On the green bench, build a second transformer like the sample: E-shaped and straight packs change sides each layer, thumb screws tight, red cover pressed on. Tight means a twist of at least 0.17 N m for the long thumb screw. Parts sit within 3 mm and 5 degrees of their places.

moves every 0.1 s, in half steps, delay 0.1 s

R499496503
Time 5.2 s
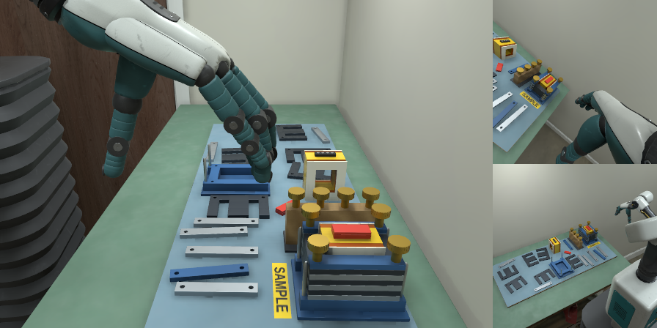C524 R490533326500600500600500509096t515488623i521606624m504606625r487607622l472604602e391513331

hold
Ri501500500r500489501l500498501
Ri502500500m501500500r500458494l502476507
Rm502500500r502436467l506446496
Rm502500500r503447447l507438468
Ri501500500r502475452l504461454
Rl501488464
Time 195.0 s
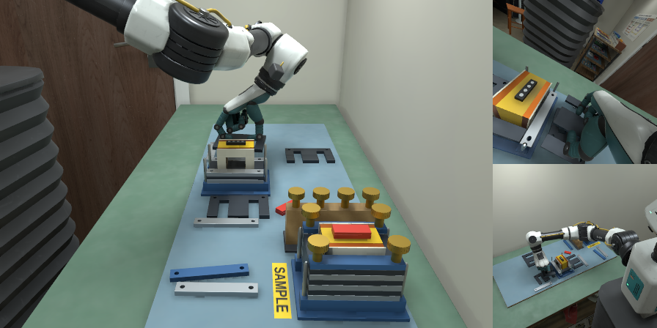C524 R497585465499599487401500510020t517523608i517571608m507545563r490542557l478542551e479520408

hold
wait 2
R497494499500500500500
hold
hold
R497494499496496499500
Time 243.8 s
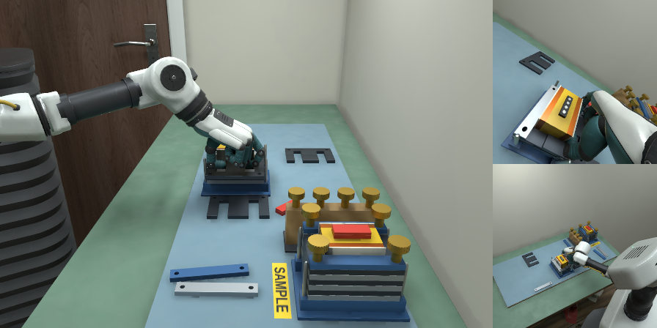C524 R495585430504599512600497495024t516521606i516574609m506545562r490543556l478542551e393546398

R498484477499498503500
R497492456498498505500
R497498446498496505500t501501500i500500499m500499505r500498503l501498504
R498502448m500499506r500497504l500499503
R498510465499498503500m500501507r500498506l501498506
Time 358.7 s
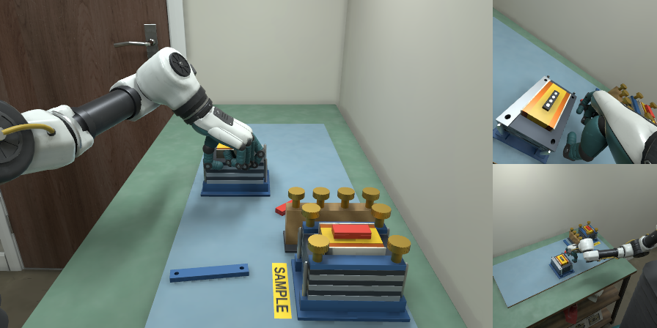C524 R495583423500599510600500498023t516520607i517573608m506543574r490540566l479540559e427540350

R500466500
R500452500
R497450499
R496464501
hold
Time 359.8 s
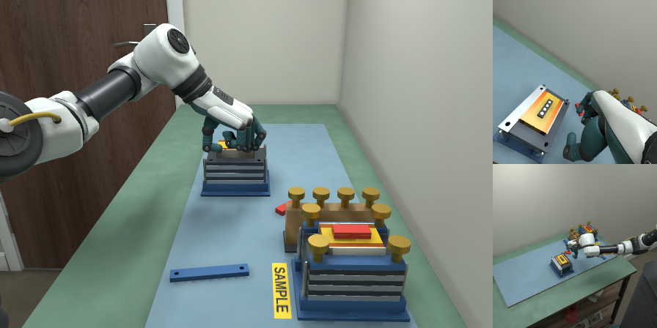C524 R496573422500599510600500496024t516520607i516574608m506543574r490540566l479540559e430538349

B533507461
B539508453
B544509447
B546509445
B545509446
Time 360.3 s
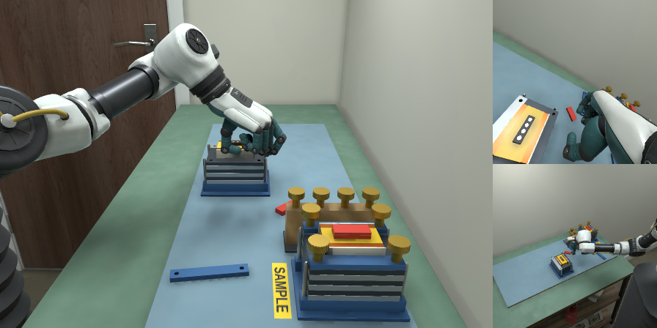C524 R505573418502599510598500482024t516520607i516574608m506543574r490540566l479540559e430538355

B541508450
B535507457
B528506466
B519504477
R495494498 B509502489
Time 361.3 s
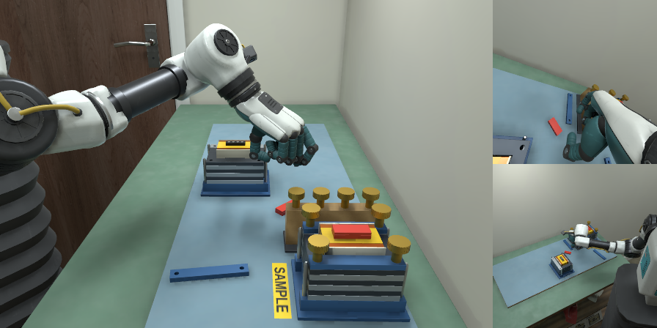C524 R516573409504599510593500463024t516520607i516574608m506543574r490540566l479540559e431538361

hold
hold
hold
R528504490493490505500
R563512481485480512500
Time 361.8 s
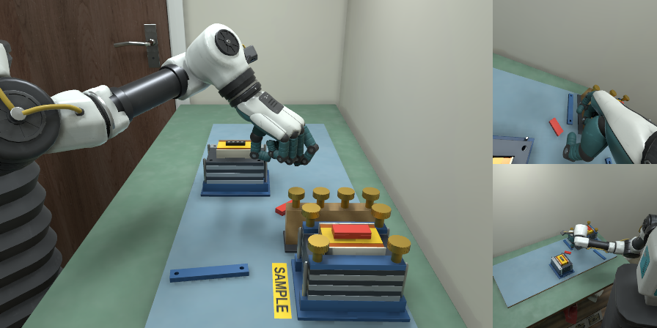C524 R517573410503599509593500463024t516520607i516574608m506543574r490540566l479540559e431538362

R594520472478472515500
R606524470476466515500
R604524471473466514500
R595522474474470511500
R564536483481478507500
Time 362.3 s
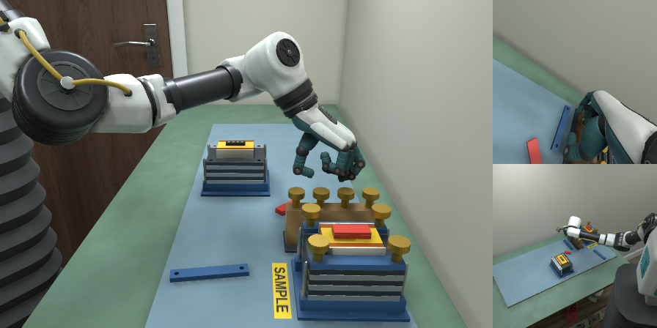C524 R540580402490599489599508487024t516520607i517574608m506543574r490540566l479540559e449529375

R533554492489486504500
R508560497
R499552498
R496532499499498496500
R496512501
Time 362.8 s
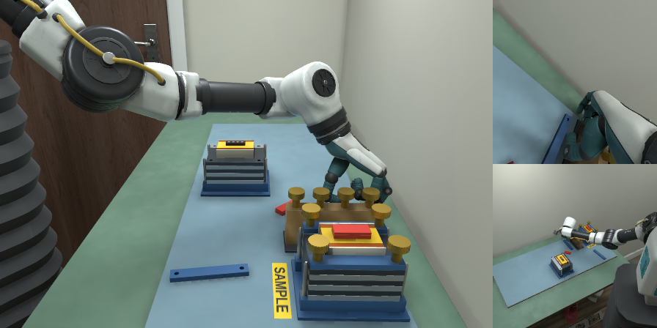C524 R547592399488598482599511495024t516520607i516574608m506543574r490540566l479540559e452526385

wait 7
R497494499
hold
hold
R496496499
hold
hold
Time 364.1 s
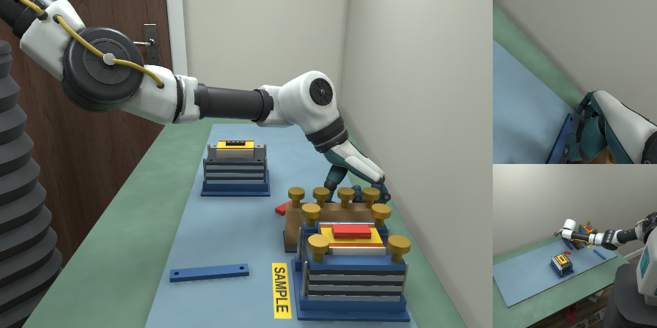C524 R547593400489598481599510496024t516520607i516574608m506543574r490540566l479540559e452526385

R497500499
R497510499
R496516499
R496512499501502502500l500499500
R496504499
R497498499502500499500
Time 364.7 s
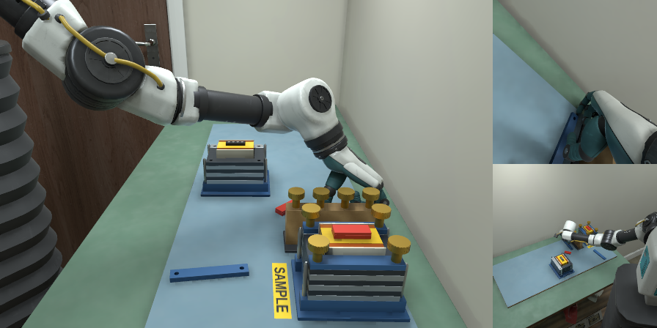C524 R546596399489598481599511495024t516520607i517574608m506543574r490540566l479539559e452526387

hold
R497496499
hold
hold
R481496500
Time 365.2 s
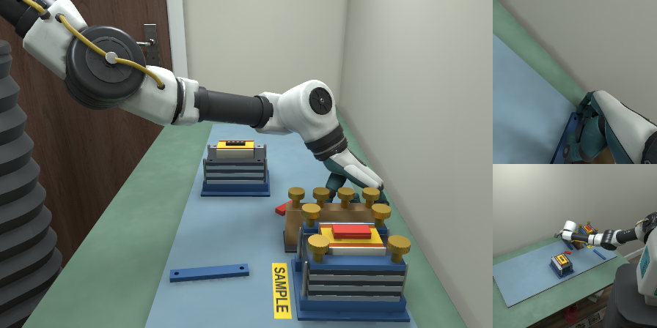C524 R546597399489598482599510495024t516519607i516574608m506543574r490540566l479539559e452526387

R462496501
R451498499
R449496499
R449496501
R449498501i500499499
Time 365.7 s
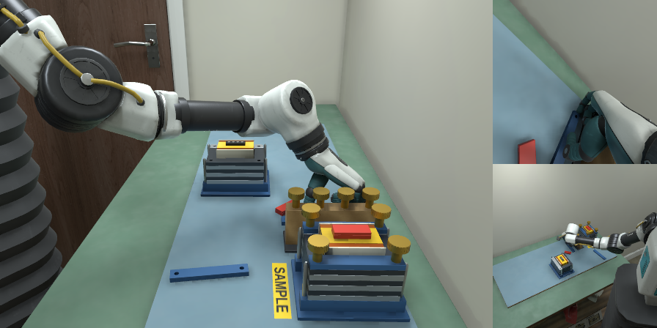C524 R538596400489598482599510495024t516519607i516575608m506543574r490540566l479539559e446531379

R453498500
R458496500
R473490501
R487482500i500499500
R498476501l500501500
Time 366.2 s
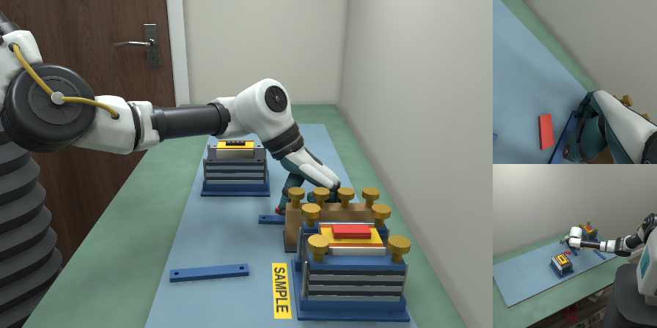C524 R529596400489598482599510495024t516519607i516575607m506543574r490540566l479539559e439536372

R500476500
R498484501
Ri500501500
hold
hold
R498476501t500504500i500495501
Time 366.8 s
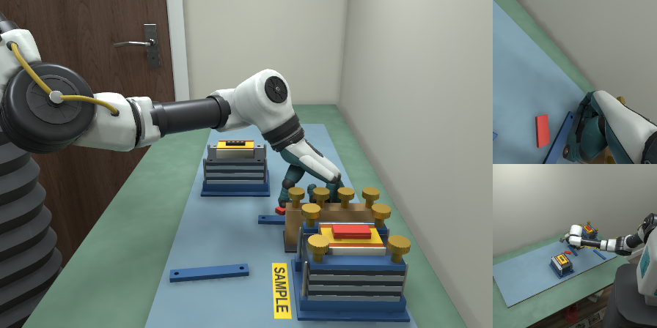C524 R529593400489598482599510496024t516519607i516574607m506543574r490540566l479540559e439535370

R498452501i500495501
R498438501500494500500
R496440499502486499500t501503500i501497500
R489452500504472499500t501502498i501496498m500500499r500500499
R483464500506458498500t500502500i500499500m499500500r500500499
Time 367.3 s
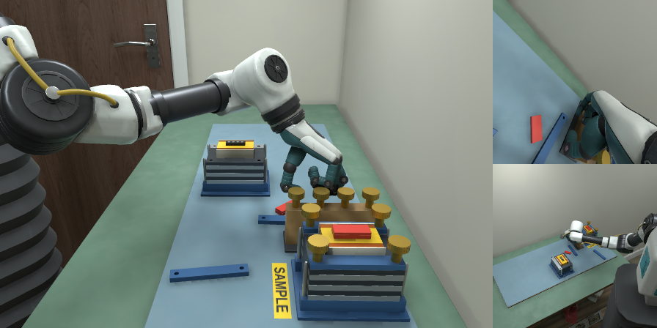C524 R529583400490598482599510500018t516523607i517570608m506543574r490540566l479540559e440533365

R473476501508444497500t500503498i501495498m500500499l500500499
R467480503508436499500t500509498i501491497m500500497r500500497l500500498
R461486504510432498500t500500501i500501500m500500501r500500501l500499500
R461490504511434500500t500498501m500500501r500500501
R459494504511434502500l500500501
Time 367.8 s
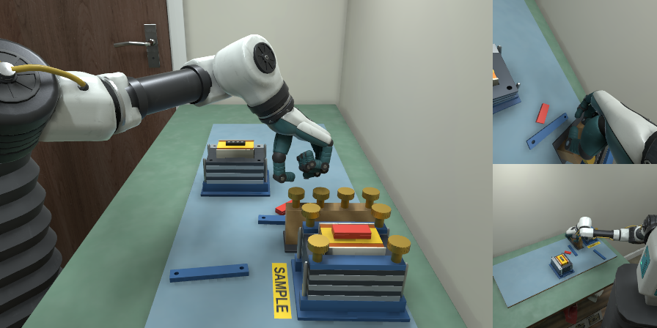C524 R523577400500599485589507544007t517530605i518562605m506543572r490540564l478539558e440524344

R462496505510432503500
R461502504510432505500
R463506503510432505500
R469512503508434505500
R475516503506438506500
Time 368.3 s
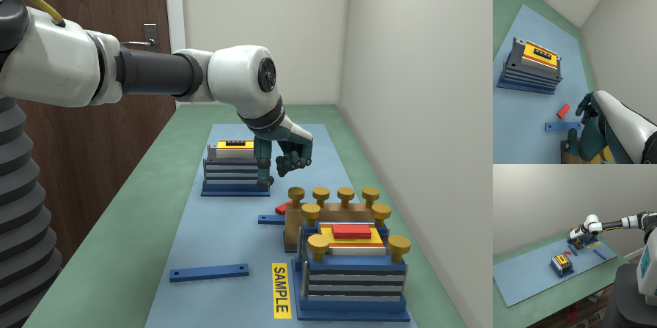C524 R513578401503600494550504586014t517526606i517568607m506543574r490540566l478539559e445506329

R482518502506444506500
R488520502506452506500
R492532503504468505500
R494548502503482503500
R496554501
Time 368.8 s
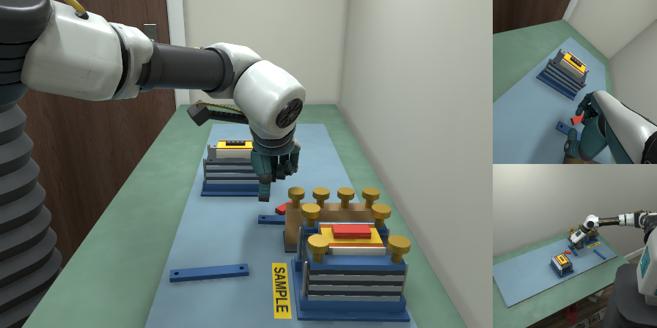C524 R509584402501600500509500600014t517526606i517568607m506543574r490540566l478539559e448508334

R496548501
R499530503
R498512501
hold
hold
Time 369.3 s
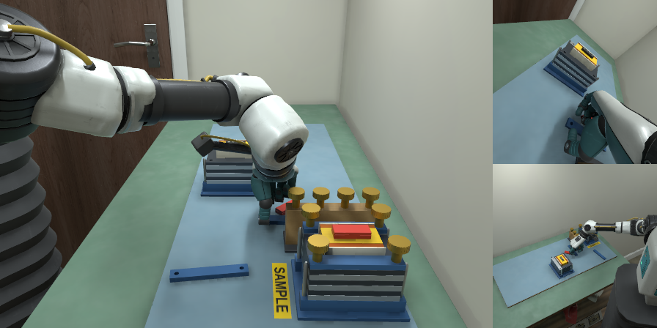C524 R509594402500600501506499600014t517526606i517568607m506543574r490540566l478539559e445518340

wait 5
R499498503
hold
hold
hold
R499504503
R499512504497500499500
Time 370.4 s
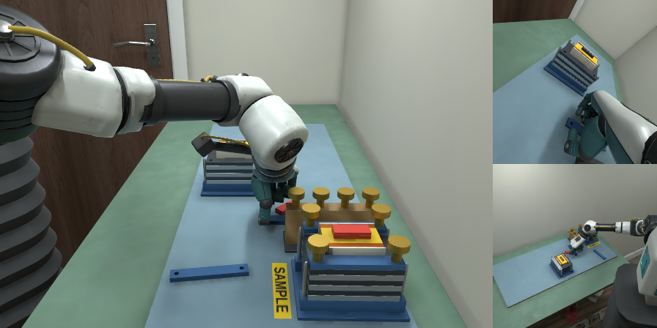C524 R509594402500600500507500600014t517526606i517568607m506543574r490540566l478539559e445518340

R498518505
R498518505
hold
R498502501
R498498501500500500500
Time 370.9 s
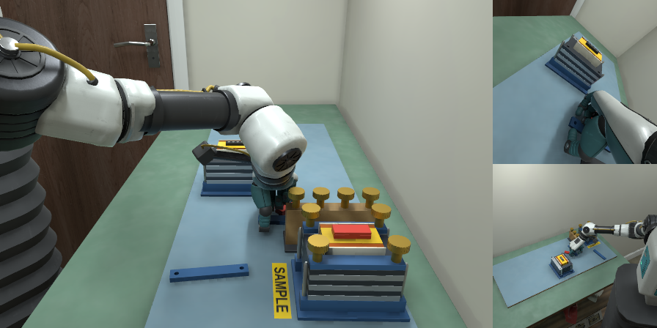C524 R509598402500600499507501600014t517526606i517568607m506543574r490540566l478539559e444521344

Rt500505500i500496500
R498496501
Ri500496500
Ri500495500
hold
Rt500497500i500495500
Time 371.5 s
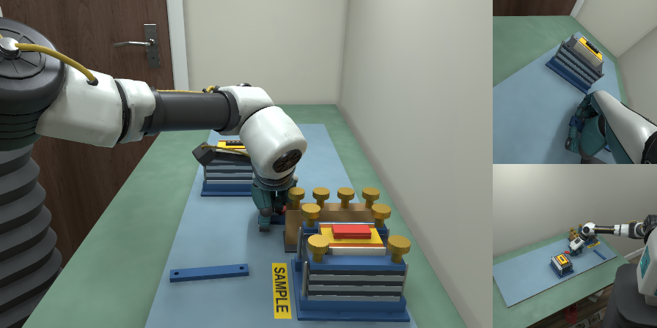C524 R509598402500600499507501600008t517531606i518564608m506543574r490540566l478539559e444521344

Rt501501499i501497499
Rt501510496i502491495m500500498r500500498l501500498
Rt502519491i503485490m500500497r500500497
Rt502519490i503484489m500500497l501501497
Rt502521489i503481489m500500497r500500497
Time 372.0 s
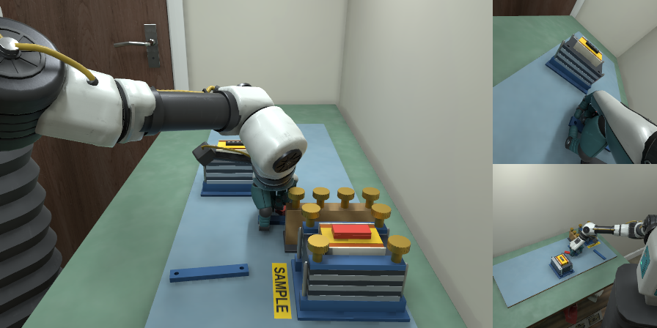C524 R509598402500600499507501600006t518531606i519561607m506543572r490540564l479539558e444521344

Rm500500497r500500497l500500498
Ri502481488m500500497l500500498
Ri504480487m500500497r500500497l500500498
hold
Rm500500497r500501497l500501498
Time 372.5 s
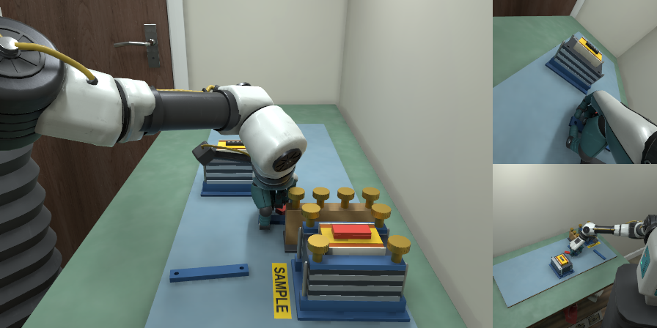C524 R509598402500600499506501600005t517532607i519561608m506543567r490540560l479540554e444521344

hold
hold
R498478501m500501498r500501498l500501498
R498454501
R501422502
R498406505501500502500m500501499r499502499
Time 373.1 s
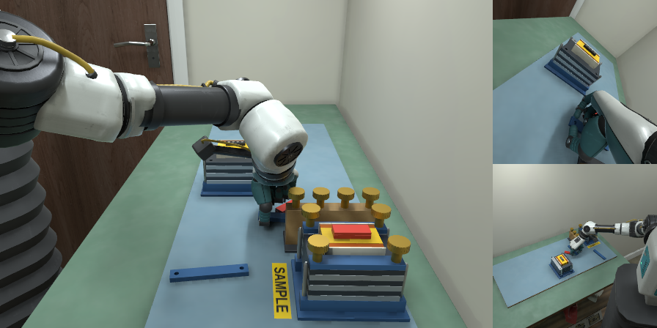C524 R509595402500600499507501600005t518532607i519561608m506544564r490541556l478542551e445518341

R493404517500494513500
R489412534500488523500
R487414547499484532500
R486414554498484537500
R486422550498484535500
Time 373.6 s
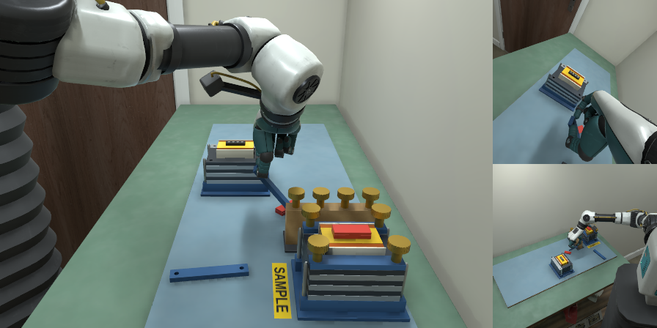C524 R507573407487599499500501600006t518532607i519560608m506545563r490543556l478542551e453508338

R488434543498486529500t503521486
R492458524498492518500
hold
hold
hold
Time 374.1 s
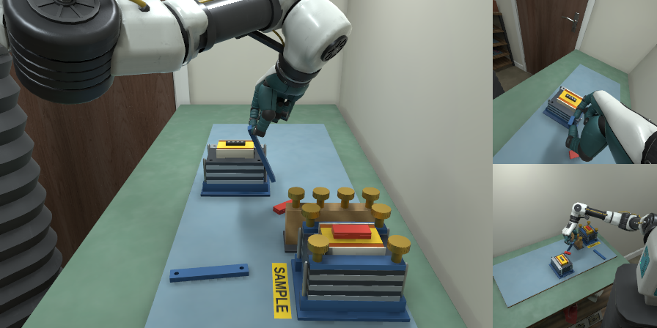C524 R505561415468595495491502600006t518532607i519560608m506545563r490543556l478542551e458512351

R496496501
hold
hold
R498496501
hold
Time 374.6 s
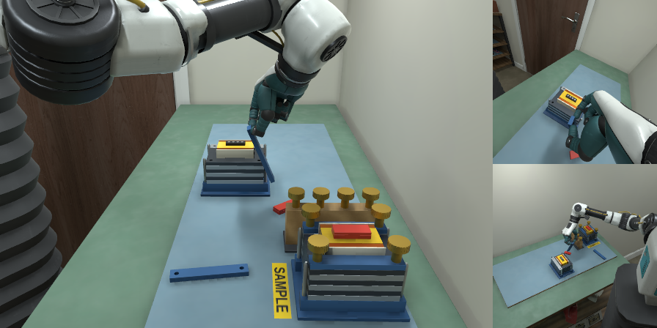C524 R504561415468595496491502600006t518532607i519560608m506545563r490543556l478542551e458512351

B503506493
B508516482
B513526469
R493494511499500498500 B518536458
B523545447
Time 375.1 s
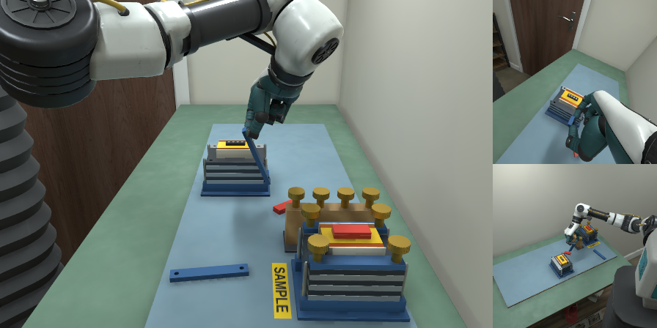C524 R501561413468595498498501600006t518532607i519560608m506545563r490543556l478542551e452512352

B528551440
B530555435
B531557432
B531556431
B530554435
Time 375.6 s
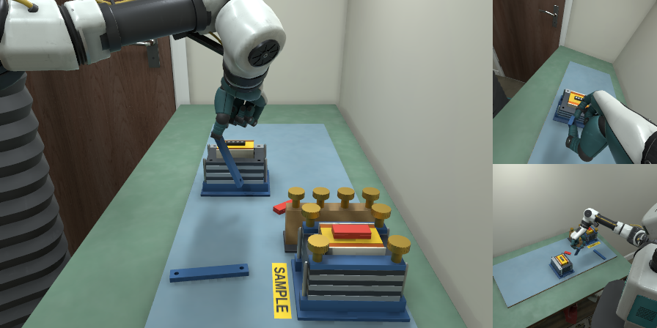C524 R488561412469595505521501598006t518532607i519560608m506545563r490543556l478542551e427512363

B528550439
B524544447
B519537456
B513527468
B508515481
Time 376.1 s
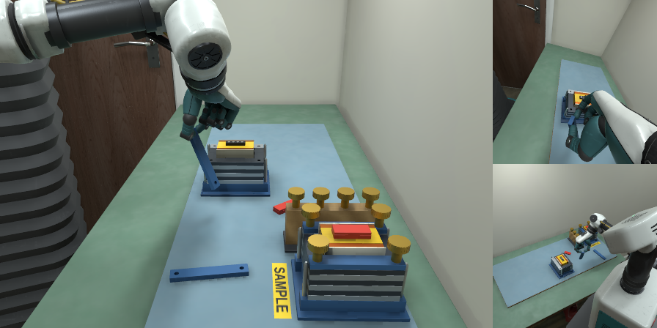C524 R479561413470595511540502592006t518532607i519560608m506545563r490543556l478542551e407512378

R496496495
hold
hold
hold
hold
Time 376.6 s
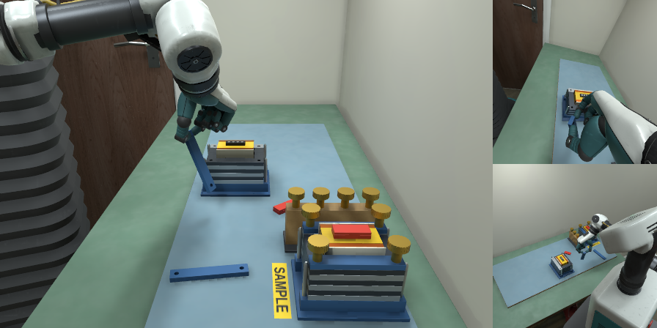C524 R478561411470595513542501591006t518532607i519560608m506545563r490543556l478542551e405512380

hold
hold
hold
hold
hold
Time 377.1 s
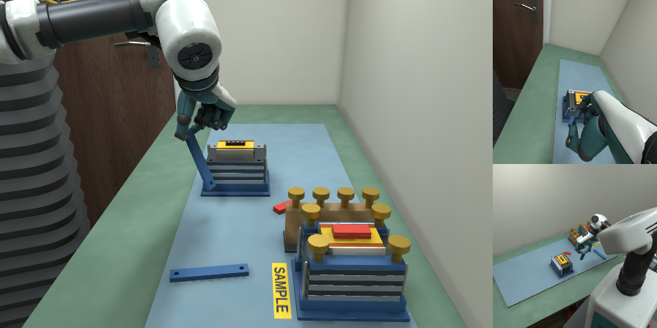C524 R477561412470595512542501591006t518532607i519560608m506545563r490543556l478542551e404512380

hold
R498468513498494494500
R502444529494486489500
R507440559491478482500
R509456588490472478500i503482488
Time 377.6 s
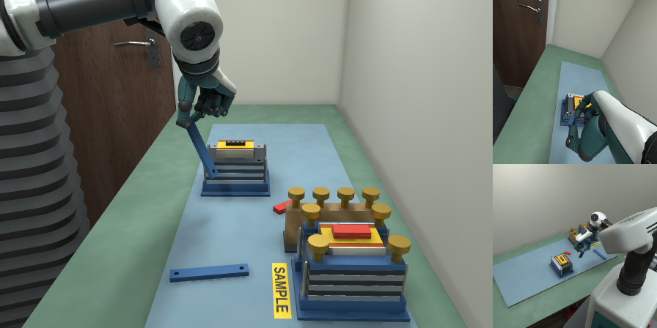C524 R478555415474596508537502593005t518532607i519560608m506545563r490543556l478542551e405510379

R512474609490470474500
R513486612492468473500
R513498612494468472500
R511504607495468474500
R509518588496472476500
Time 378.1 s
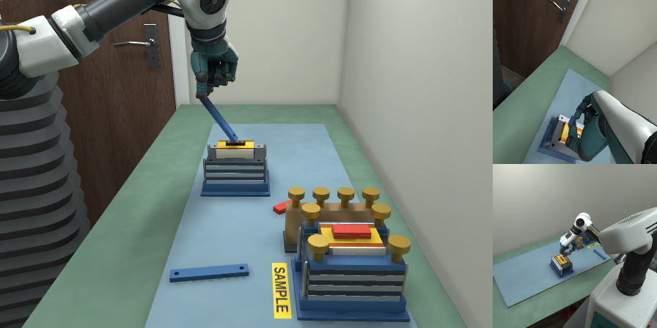C524 R482551440495600498512503599005t518532607i518560608m506545563r490543556l478542551e410524397

R505532566497478480500
R502540540499484485500
R498538518499492492500
R498524505501496496500
hold
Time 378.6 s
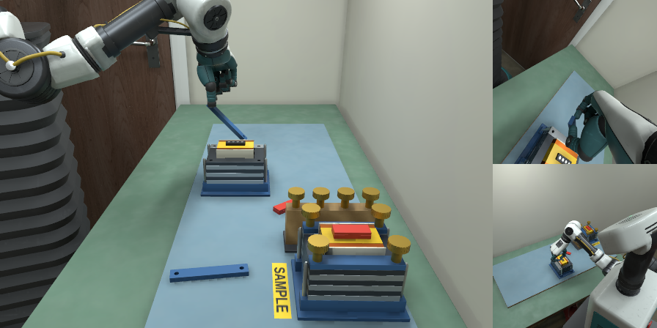C524 R484560452508600496497504600005t518532607i518560608m506545563r490543556l478542551e410532415

hold
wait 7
R496496499
hold
hold
R499496503
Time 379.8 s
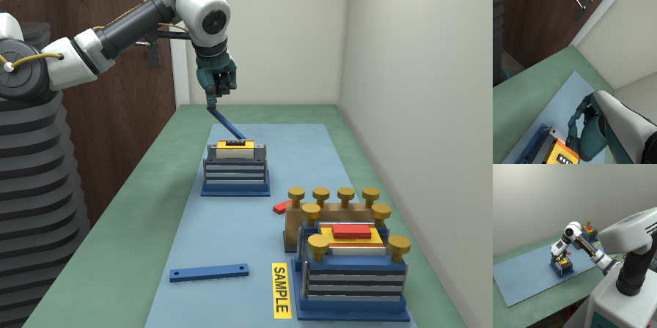C524 R484560452509600496497504600005t518532607i518560608m506545563r490543556l478542551e409533415

hold
R500500500
R500506494500504500500
R500510489
R502514487500506500500
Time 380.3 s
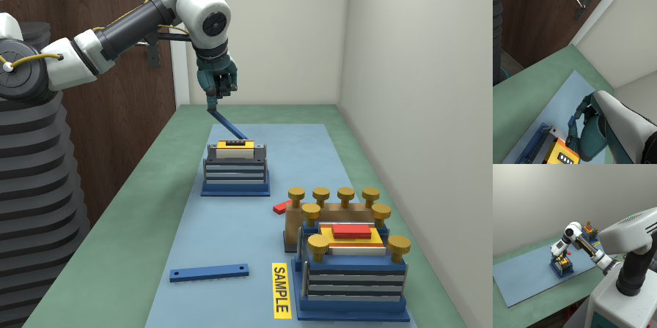C524 R484562451509600496498504600005t518532607i518560608m506545563r490543556l478542551e409533415

R501518491
R501522496t502517489i503485492
R498524501499502498500t502513492i502490495m500500499r500501499l500500499
R498528501t501510493i501492496
R496528501500502500500t500505499i501494498
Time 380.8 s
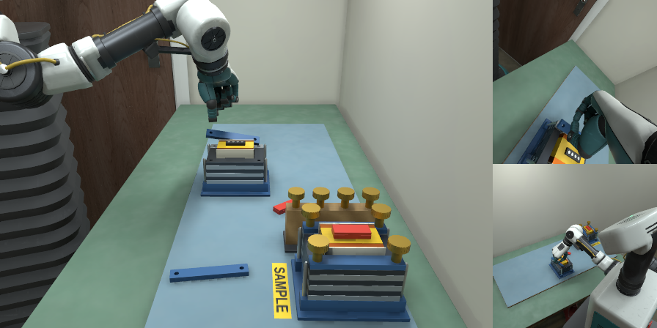C524 R485567449509600496501504600000t519541602i520553604m506545562r490544555l478542550e408533414

R498528501500502500500t499506499i501493498r500500501l501500501
R498522501t498498504i499499503m500498513r500496511l501497510
Rt499499503i500499502
Rt499501502
Rt499503501m500501503r500500503
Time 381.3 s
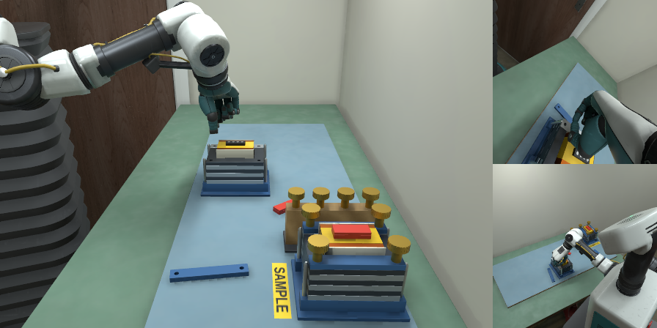C524 R485573449509600496502504600000t518540606i519552608m506543573r490540565l478539559e406535415

R497494503t500500499i500499499
R495488510501504502500t500494501i499504499
R492488524501510504500t500489501i498511500
R485504552505518507500t500488501i498515500
R480528569506526511500t500489501
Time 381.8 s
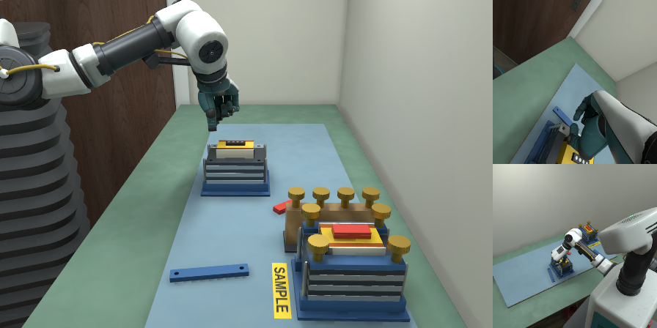C524 R484572452507600496506503600003t517534607i518559608m506544574r490540566l478539560e406535416

R481550564506526511500
R487564545505520509500t500497499
R493570522
R496570508
R498558501
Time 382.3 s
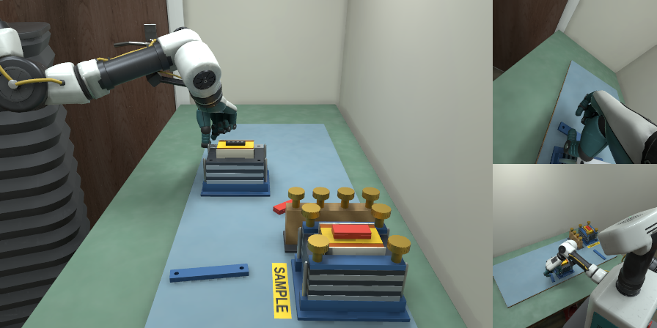C524 R481586464500600500522500598015t517525606i517568608m506544574r490540566l478539560e401540427

R498542501
R498520501
hold
hold
Rt499500500
hold
